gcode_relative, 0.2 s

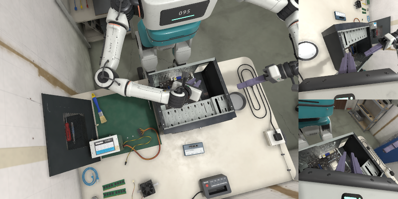R 387 37 955, -37 62 -69, 66 70 27, 18. L 469 230 982, -3 -70 -71, -9 -71 70, 1. Base. Camera 609 -259 1802, -22 5 -97, 24 97 -1

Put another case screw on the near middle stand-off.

T1 G91 G1 X7.2 Y-8.3 Z12.9 A3.4 B4.0 C-5.2 S18.1
T2 G91 G1 X-4.2 Y-20.2 Z7.9 A-7.8 B0.6 C0.4 S0.0
